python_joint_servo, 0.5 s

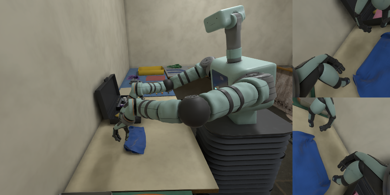R joints 70 23 -42 74 65 -89 55, 633 -24 78, -7 -3 -100, 92 38 -8, 23, tips 13 22 104, 17 57 105, 3 57 105. L joints 89 51 -85 85 81 -61 70, 633 146 77, -9 2 -100, -98 19 9, 22, tips 13 -22 104, 17 -57 105, 4 -57 105. Torso joints 186. Base. Camera 491 771 548, 2 -93 -38, -100 -1 -4
right.servo_j([1.223, 0.394, -0.726, 1.292, 1.142, -1.554, 0.953])
right.gripper.move(0.023)
right.move_thumb(0.013, 0.022, 0.104)
right.move_index(0.017, 0.057, 0.105)
right.move_middle(0.003, 0.057, 0.105)
left.servo_j([1.561, 0.897, -1.479, 1.483, 1.415, -1.067, 1.222])
left.gripper.move(0.022)
left.move_thumb(0.013, -0.022, 0.104)
left.move_index(0.017, -0.057, 0.105)
left.move_middle(0.004, -0.057, 0.105)
torso.move(0.186)
base.move(0.000, 0.000, 0.000)

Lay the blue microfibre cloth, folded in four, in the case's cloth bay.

right.servo_j([1.203, 0.420, -0.706, 1.349, 1.269, -1.459, 0.609])
right.move_index(0.018, 0.058, 0.105)
right.move_middle(0.003, 0.057, 0.106)
left.servo_j([1.545, 1.118, -1.446, 1.739, 1.380, -1.026, 1.171])
left.move_middle(0.004, -0.057, 0.106)
